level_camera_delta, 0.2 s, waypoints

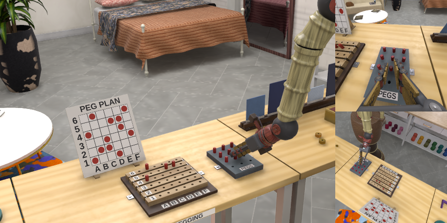R 218 799 1354, -46 66 60, 79 0 61, 18. Camera 851, -2 41 91, 100 5 0

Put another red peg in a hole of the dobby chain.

R500500500500500500482
